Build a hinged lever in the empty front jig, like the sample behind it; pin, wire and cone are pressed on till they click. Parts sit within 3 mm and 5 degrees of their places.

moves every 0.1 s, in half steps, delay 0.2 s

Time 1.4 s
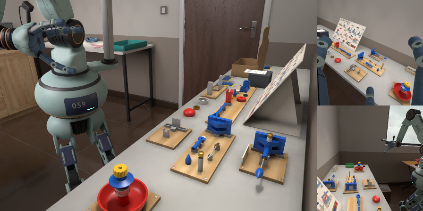C522 R435522416600506501499532405142t500418647i571541647m429541647e392444456

hold
B505501500
B518504500
B533508500
B543510499
B546510499
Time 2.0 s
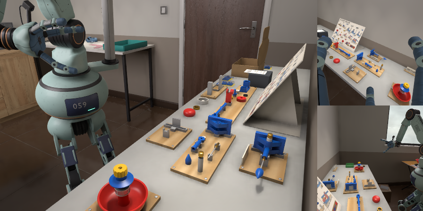C522 R440521412600506501499532405142t500418647i571541647m429541647e397444451

B540509500
B525506500
hold
hold
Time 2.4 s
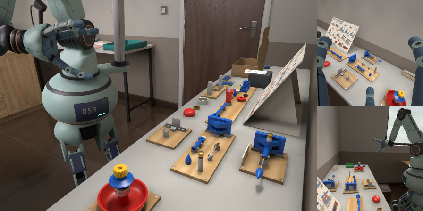C522 R453522398600507501499532405142t500418647i571541647m429541647e409444439

hold
hold
hold
hold
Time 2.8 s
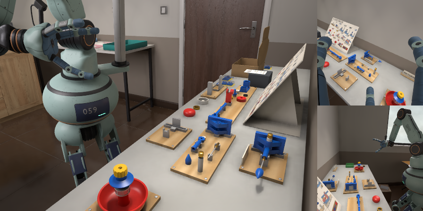C522 R452521400600506501499532405142t500418647i571541647m429541647e409444440

hold
hold
hold
R509500501495494504500t500503500i497498500m503498500
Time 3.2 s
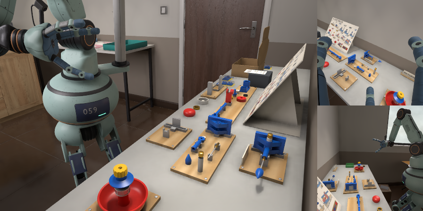C522 R452522399600506501499532405142t500418647i571541647m429541647e409444440

R519498503491486506500t500512500i490494500m510494500
R530498505485480509500i490494500m510494500
R537498505481476511500t500510499i491495499m509495499
R539496506481472511500t500506499i497498499m503498499
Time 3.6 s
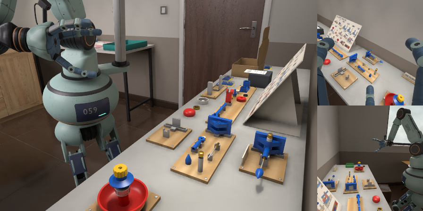C522 R456521400599511509506526404127t500428647i562536647m438536647e411443440

R541496507481472511500t500501500i500501500m500501500
R542498506480472513500t500507502i485491501m515491501
R542498506478472512500t500499500i498499500m502499500
R541496507478472512500t500508501i488493501m512493501
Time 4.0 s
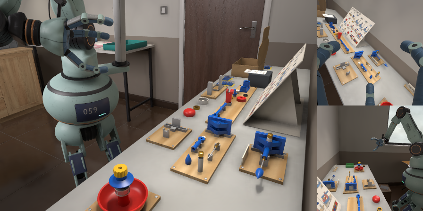C522 R465521402594522527525513404116t500433647i557533647m443533647e417442442

R541496507478472512500t500498499i506503499m494503499
R541496507479472510500i505503499m495503499
R542498506477472509500
R542498506477472509500
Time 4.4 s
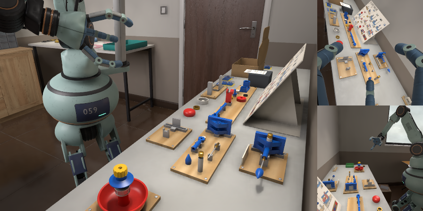C522 R473521404584535541544500410110t500435647i554531647m446531647e422442444

R542496509477474509500
R542496509476474508500
R542496509477472506500
R541496507478472505500
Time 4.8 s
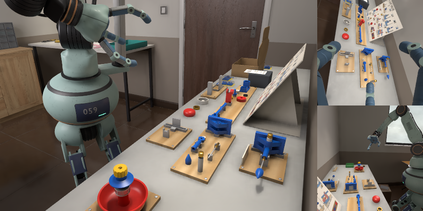C522 R482521406571549550562489423115t500434647i557533646m443533646e427441446

R541496507476472504500
R539496509476472504500
R539498509475472502500
R541498507475472502500
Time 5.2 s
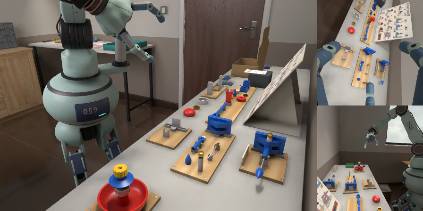C522 R491520408558560555578479441115t500434647i557533646m443533646e431441447

R541496507475474502500
R541496507476474501500
R541496510476472501500
R541498510474472500500
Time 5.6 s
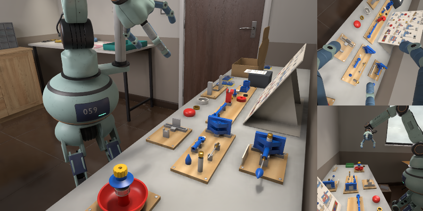C522 R499520410546571553588471463115t500434647i557533646m443533646e436441449

R541498510475472498500
R539496509475474498500
R539496509475472498500
R538498511476472496500
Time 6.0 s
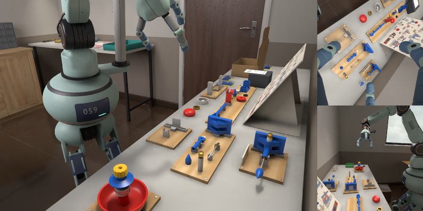C522 R507520412536581547593465488115t500434647i557533646m443533646e440441451

R539498509476474496500
R538498511474474495500
R538496511476472494500
R538498511476472494500
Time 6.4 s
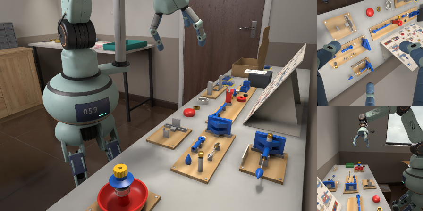C522 R516519414529588538592463514115t500434647i557533646m443533646e443441454

R539498509476474494500
R539496509474474492500
R537498510474474492500
R536498511476474494500
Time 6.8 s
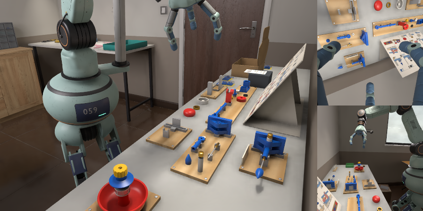C522 R524519416527592527584464539115t500434647i557533646m443533646e445441457

R538498511476472494500
R538498511474472492500
R537498510475474491500
R537498510475474491500
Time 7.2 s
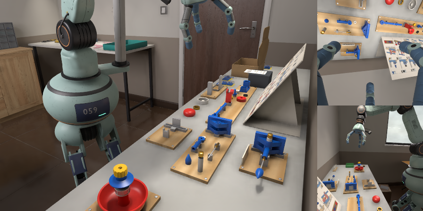C522 R532519418528595515572469562115t500434647i557533646m443533646e447440459

R537498510477474492500
R536498511478476493500
R529498510481478492500
R522498507483482493500
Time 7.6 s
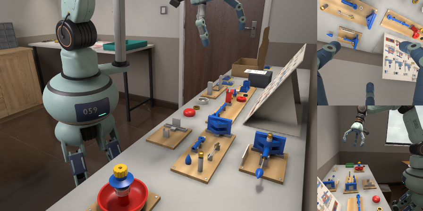C522 R540518420532595504557478579115t500434647i557533646m443533646e448440462

R517498504489488495500
R509500501494494498500
R504502501498498499500
hold
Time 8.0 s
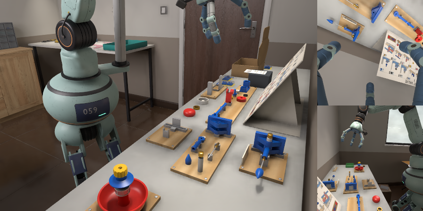C522 R544518421535594499548484586115t500434647i557533646m443533646e449440463

hold
hold
R499506502
R499516502e500516500
R499526502e500532500
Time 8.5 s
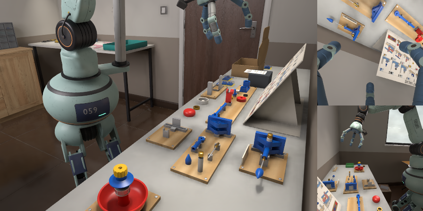C522 R544518421535594499548483586115t500434647i557533646m443533646e449440463

R499534502e497544501
R499536502e497546501
R501546498e500548500
R501552498e501546498
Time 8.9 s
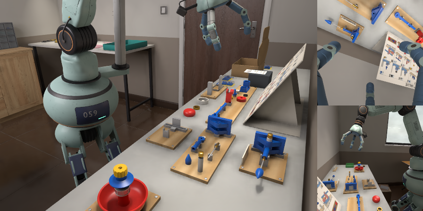C522 R544525421535594499548483586115t500434647i557533646m443533646e448448463

R501550498e501544498
R500540500e500542500
R498538499e500542500
R500540500e501542498
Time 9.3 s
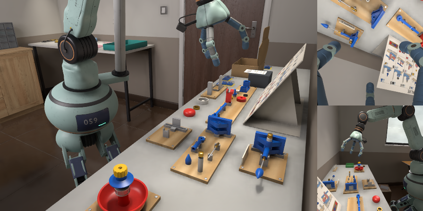C522 R544536421535594499548483586115t500434647i557533646m443533646e448458463

R501544498e501542498
R501546498e502542497
R500542500e499540497
R500544500e499542497
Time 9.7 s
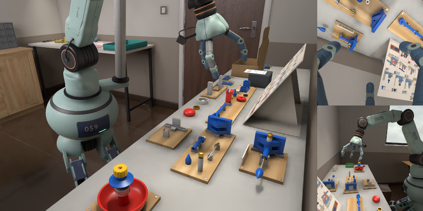C522 R544545421535594499548483586115t500434647i557533646m443533646e449467463

R500542500e499542497
R501542498e501542496
R501540498e499540497
R500540500e501540496
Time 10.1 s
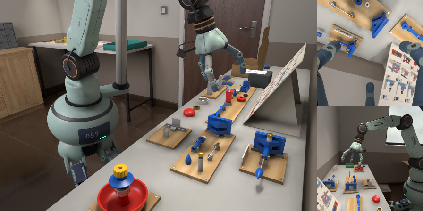C522 R544554421535594499548483586115t500434647i557533646m443533646e448476462

R500542500e499542494
R500542500e499544494
R501544498e499546494
R501542498e499544494
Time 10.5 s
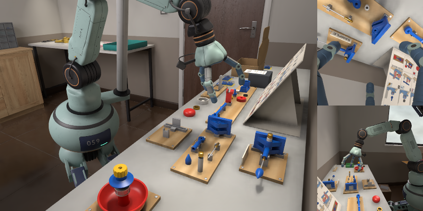C522 R544563421535594499548483586115t500434647i557533646m443533646e448485461

R500540500e497542493
R499540502e496542495
R499540502e496542495
R500538500e496540495
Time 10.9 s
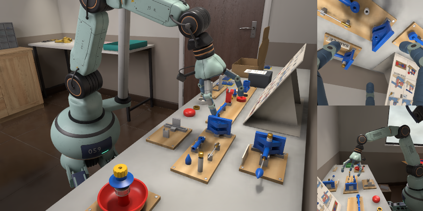C522 R544573420535594499548483586115t500434647i557533646m443533646e447494460

R500530500e495536497
R499524502e497528498
R499514502e498516499
hold
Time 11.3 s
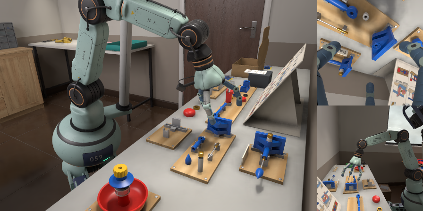C522 R544580421535594499548483586115t500434647i557533646m443533646e446502459

hold
R499518502
R499538502
R499550502503498499500
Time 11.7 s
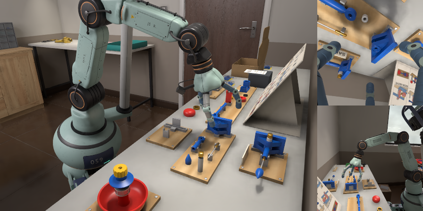C522 R544581421535594499548483586115t500434647i557533646m443533646e446502459

R499552502
R501546503
R502536501
R500518500
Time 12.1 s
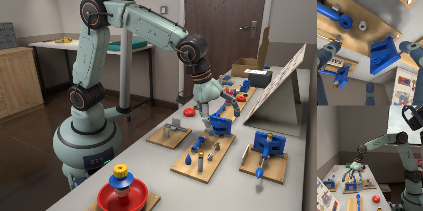C522 R544591421535594500547482586115t500434647i557533646m443533646e449504458

hold
R500500500
hold
Ri492495500m508495500
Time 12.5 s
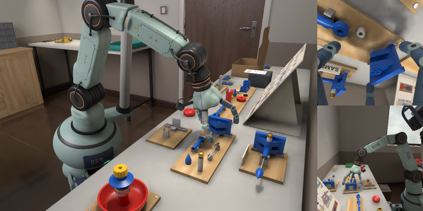C522 R544595421535594500547482586115t500434647i557533646m443533646e449504457

Ri488493501m512493501
Rm512493500
Ri493496500m509495500
Ri489494499m512494499
Ri488495499m515493499
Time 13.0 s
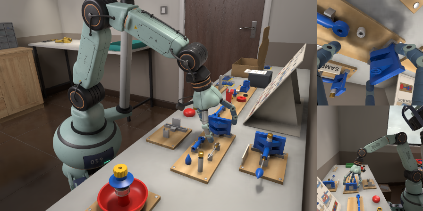C522 R544595421535594500547482586104t500434647i550528647m450528647e450504457

Rm516494499
Rm517496499
Rm518498499
Rm519500499
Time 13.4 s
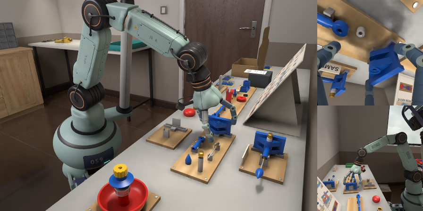C522 R544594422535594500547482586102t500434647i549527646m452525646e449504457

hold
hold
R497480498
R492456495
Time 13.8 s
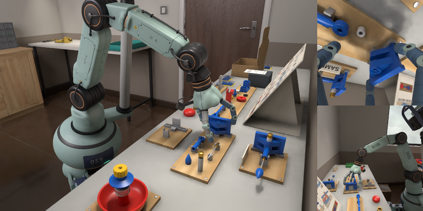C522 R544594421535594500547482586102t500434647i550527646m453527646e449504457

R471438497
R448438502501500503500
R426458511504500505500
R410484520506500506500
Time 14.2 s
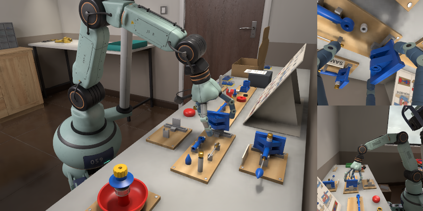C522 R540585421535594500547482586101t500434647i552525646m456528646e443501460

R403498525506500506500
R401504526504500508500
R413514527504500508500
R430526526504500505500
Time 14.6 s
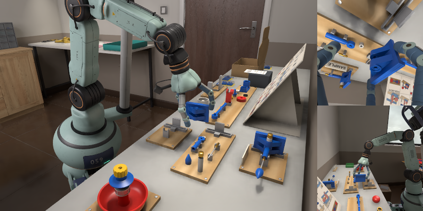C522 R520582425532595503548481586101t500434647i552525646m456528647e428496468

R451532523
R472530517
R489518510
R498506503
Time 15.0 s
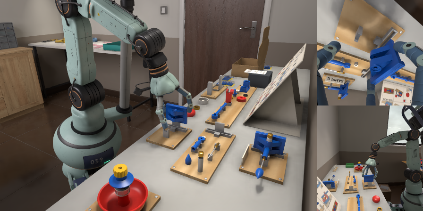C522 R507587430530595505548481585100t500434647i551525646m457528646e422494473

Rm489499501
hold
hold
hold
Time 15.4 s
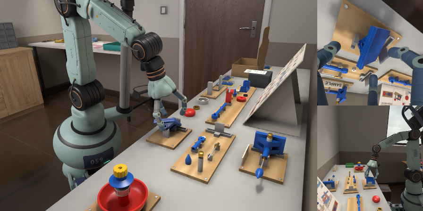C522 R506589431529596505549481585087t500434646i538523646m464525646e422494473

Ri506502501m495502500
Ri515508500m488507500
hold
Ri512507500m490506500
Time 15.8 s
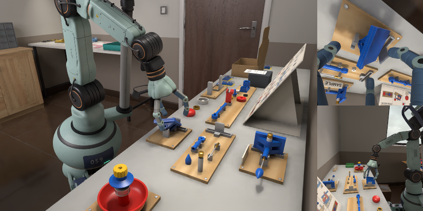C522 R506589431529596505549481585094t500434646i541524647m455526647e422494473

Ri508505500m494503500
Ri506503500
Ri504502500
hold
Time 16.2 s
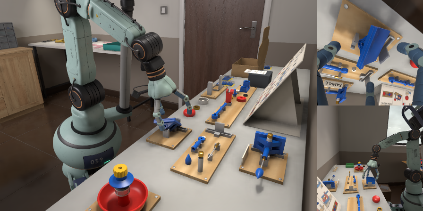C522 R506589431529596505549481585114t500434647i555532647m443533647e422494473

hold
hold
R489504495503498492500
R479510489506496487500
R466512483508496481500
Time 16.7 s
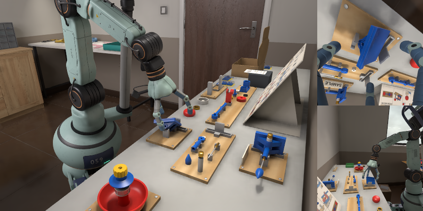C522 R505589431531595506548479585117t500434647i558533647m442533647e421494473

R463516480509496475500
R465518480508496477500
R476520482506496480500
R492524487504496486500
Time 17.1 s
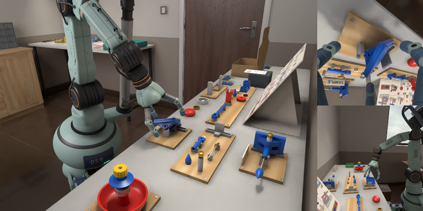C522 R498592427546588513541466585117t500434647i558533647m442533647e422494477

R501524491503498492500
R503516495
R501506498
hold
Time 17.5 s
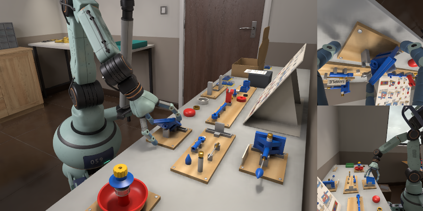C522 R498596425552584516537462585117t500434647i558533647m442533647e425494474

hold
R503498502501498498500
R504498501502498497500
R503498499
R500500500501500498500
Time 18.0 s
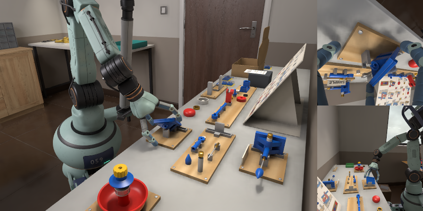C522 R498596425553583517536461585117t500434647i558533647m442533647e425494473

hold
R500500500
Ri492495500m508496500
Ri487493501m512493501
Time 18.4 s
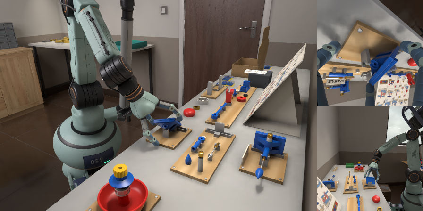C522 R499596425553583517535460585117t500434647i558533647m442533647e425494473

Ri488493501m512493501
Ri490494500m509495500
Ri490495499m508495499
Ri489495499m509495499
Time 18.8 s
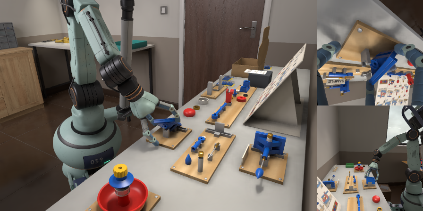C522 R499596425553583517535460585102t500434647i549527647m452528648e425494473

Rm509496499
Rm509498500
hold
hold
